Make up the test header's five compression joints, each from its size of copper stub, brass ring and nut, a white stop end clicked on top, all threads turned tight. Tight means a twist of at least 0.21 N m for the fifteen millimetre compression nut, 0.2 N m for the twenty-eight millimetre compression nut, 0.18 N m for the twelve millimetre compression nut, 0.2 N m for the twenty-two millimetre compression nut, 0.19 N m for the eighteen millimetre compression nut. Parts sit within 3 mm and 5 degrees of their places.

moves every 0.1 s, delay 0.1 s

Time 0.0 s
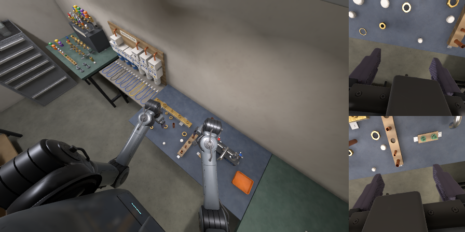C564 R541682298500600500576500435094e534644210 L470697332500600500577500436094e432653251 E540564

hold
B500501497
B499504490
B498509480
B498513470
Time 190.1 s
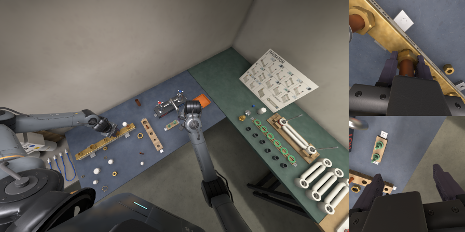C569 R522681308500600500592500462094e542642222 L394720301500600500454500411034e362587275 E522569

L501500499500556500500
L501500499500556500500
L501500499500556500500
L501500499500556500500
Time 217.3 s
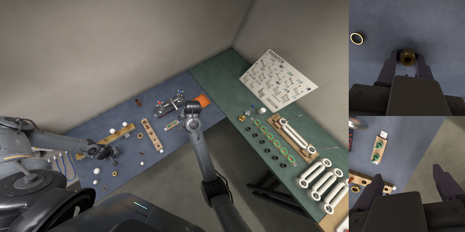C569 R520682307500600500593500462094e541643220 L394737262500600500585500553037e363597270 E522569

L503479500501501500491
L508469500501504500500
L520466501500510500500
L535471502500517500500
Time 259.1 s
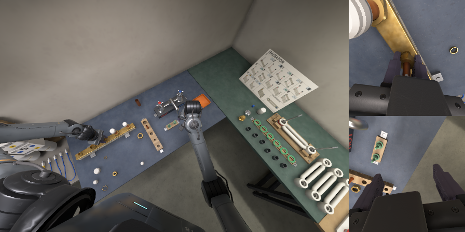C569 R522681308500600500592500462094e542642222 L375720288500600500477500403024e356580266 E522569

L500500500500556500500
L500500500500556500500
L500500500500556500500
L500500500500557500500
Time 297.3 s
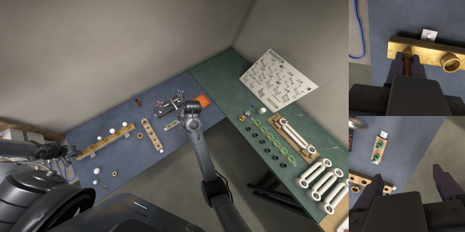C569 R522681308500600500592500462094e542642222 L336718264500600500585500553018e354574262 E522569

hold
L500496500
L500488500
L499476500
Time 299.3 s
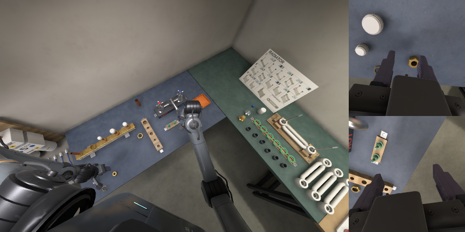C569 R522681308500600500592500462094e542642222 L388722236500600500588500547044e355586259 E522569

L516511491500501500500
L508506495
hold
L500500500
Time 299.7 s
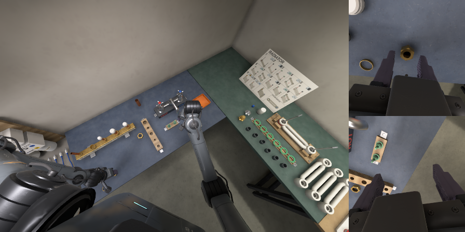C569 R522681308500600500592500462094e542642222 L396727231500600500589500546044e357595256 E522569

Le501499504
hold
hold
hold
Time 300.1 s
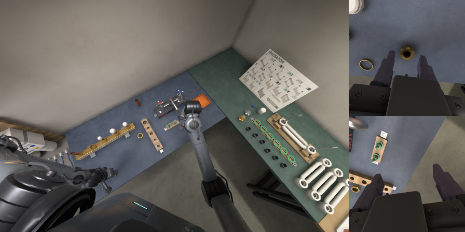C569 R520682307500600500593500462094e541643220 L396728230500600500589500546044e356596255 E522569

L500505500
L500510500
L501515500499500499500
L500517500
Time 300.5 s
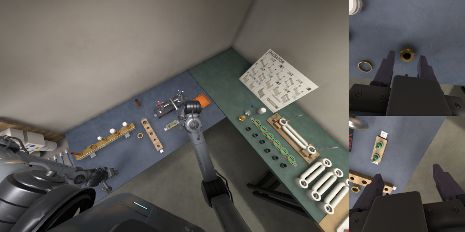C569 R520682307500600500593500462094e541643220 L395730230500600500589500546044e357598255 E522569

L500514500
L501509500
L500504500
hold
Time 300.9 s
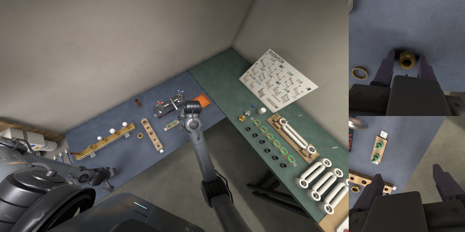C569 R520682306500600500593500462094e541643220 L396736229501600499589500546044e358602254 E522569

hold
L500500500500500500460
L500500500500500500460
L500500500500500500460
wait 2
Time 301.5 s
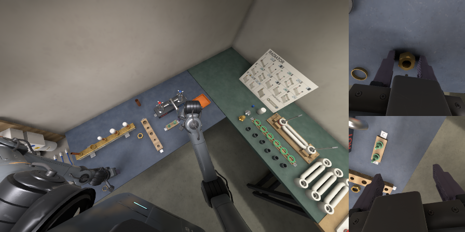C569 R520682307500600500593500462094e541643220 L396736230501600499589500546044e358602254 E522569

L500500500500500500464
hold
hold
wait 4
L499492501
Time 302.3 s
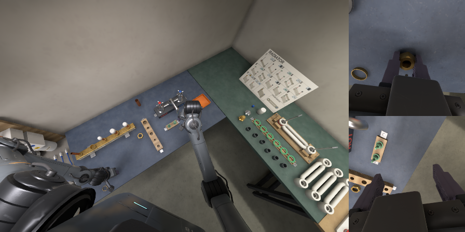C569 R520682307500600500593500462094e541643220 L396736230501600499589500546027e358602254 E522569

L496482502
L483476509500497500500
L470473516500495500500
L460470521500493500500
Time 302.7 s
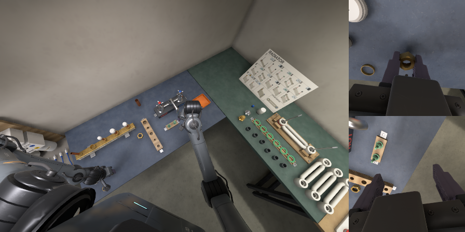C569 R521682306500600500593500462094e541643220 L391728232500600500587500549027e356596256 E522569

L454468524500492500500
L452467526500492500500
L451466527500491500500
L451466526500491500500
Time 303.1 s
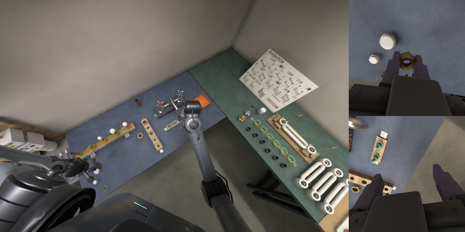C569 R520682307500600500593500462094e541643220 L371714243500600500581500559027e352575260 E522569

L451467526500492500500
L451469526500491500500
L452473526500491500500
L456484524500492500500
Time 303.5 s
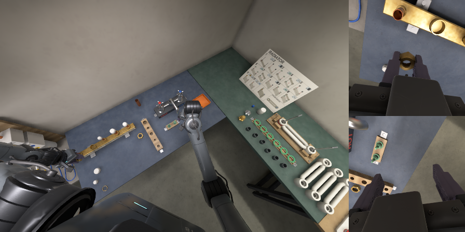C569 R520682307500600500593500462094e541643220 L349700255500600500572500569027e354556262 E522569

L463496520500494501500
L474503514500496501500
L485505508500497500500
L493503504
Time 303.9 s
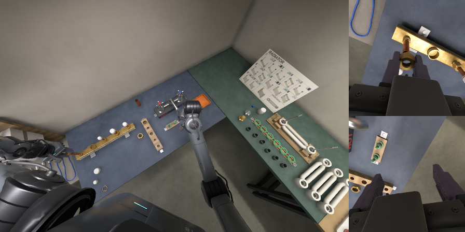C569 R520682307500600500593500462094e541643220 L335698262500600499566500575027e354554262 E522569

hold
hold
hold
L501501499
L502503498501500500500
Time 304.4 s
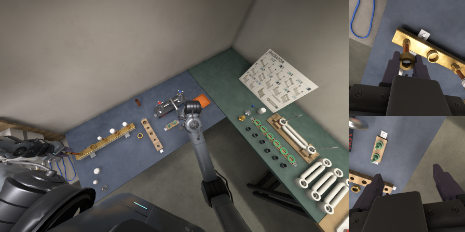C569 R520682307500600500593500462094e541643220 L334698263500600499565500576027e354555261 E522569

L503504497
L503504497
L503504498
L501505498
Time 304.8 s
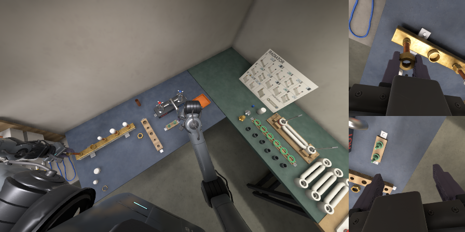C569 R520682307500600500593500462094e541643220 L335700262500600500565500576027e353556261 E522569

L500505499
L500505500
L500505501
L500506500
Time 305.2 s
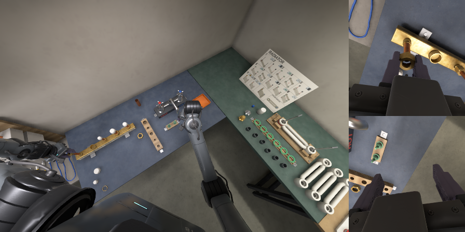C569 R520682307500600500593500462094e541643220 L335702262500600500565500576027e353558261 E522569

L500506500
L500505500500500501500
L500504501
L500504500
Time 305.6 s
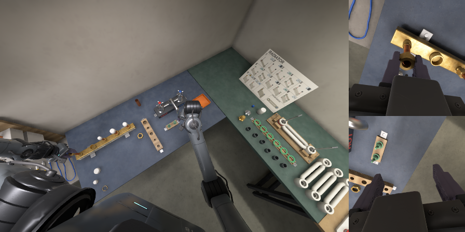C569 R520682307500600500593500462094e541643220 L335705262499600500565500576027e353561261 E522569

L500504500
L500504500
L500503500
hold
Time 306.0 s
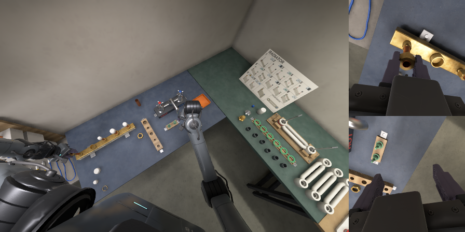C569 R520682307500600500593500462094e541643220 L335707262499600500565500576027e353563261 E522569

hold
L500501500
L500507500
L500515500
L500522500
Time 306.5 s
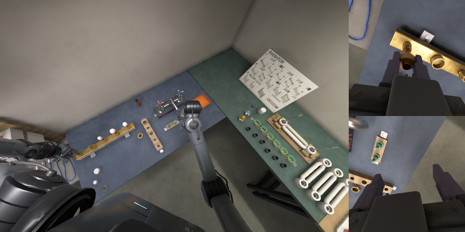C569 R520682307500600500593500462094e541643220 L335709262499600500565500576027e353564261 E522569

L500524500
L500520500
L500514500
hold
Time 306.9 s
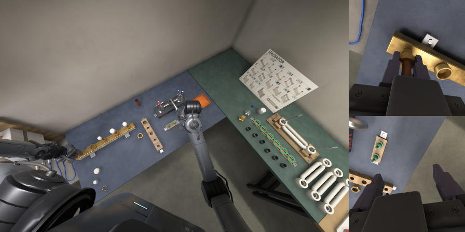C569 R520682306500600500593500462094e541643220 L335718262500600500565500576027e353574260 E522569

L500502500
hold
hold
L500502500500516500500
L500502500500534500500
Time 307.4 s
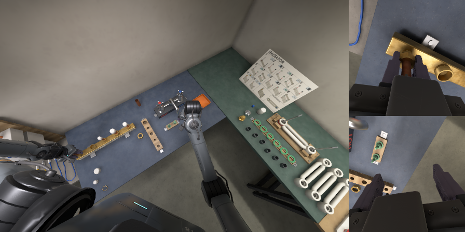C569 R520682307500600500593500462094e541643220 L335719262499600500568500574027e353575260 E522569

L500502500500546500500
L500502500500553500500
L500502500500556500500
L500502500500556501500
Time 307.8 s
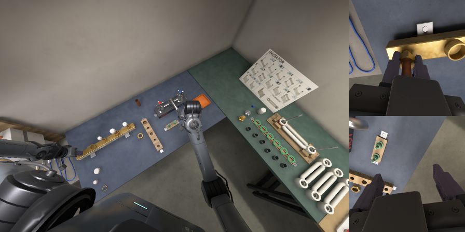C569 R520682307500600500593500462094e541643220 L335719262500600501599500511027e353575260 E522569

L500502500500557501500
L500502500500557501500
L501502500500557501500
L501502500500557501500
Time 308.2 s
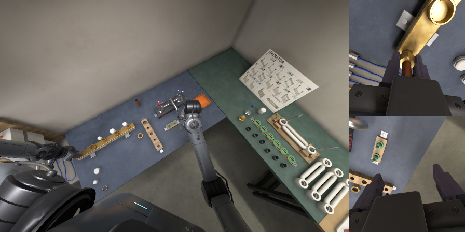C569 R520682307500600500593500462094e541643220 L335719262500600501574500433027e353575260 E522569

L501502500500557501500
L501502500500557501500
L501502500500557501500
L501502500500557500500
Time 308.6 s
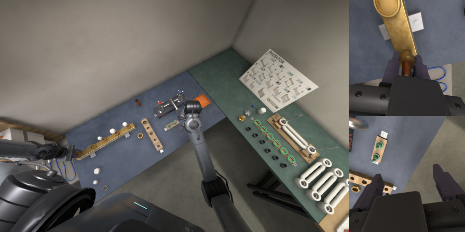C569 R520682307500600500593500462094e541643220 L335719262500600501498501400027e353575260 E522569

L501502499500557500500
L501502499500557501500
L501502499500556501500
L501502499500557500500
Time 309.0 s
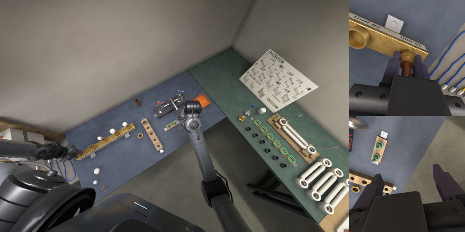C569 R520682307500600500593500462094e541643220 L335719262500600501424500435027e353576260 E522569

L501502499499557500500
L501502499499557501500
L500502499500557501500
L500501499500557500500
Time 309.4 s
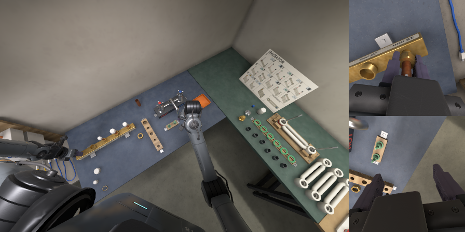C569 R520682307500600500593500462094e541643220 L335719262500600501401500515027e353576260 E522569

L500501499500556501500
L500501499500555501500
L500501499500548501500
L500501499500536501500
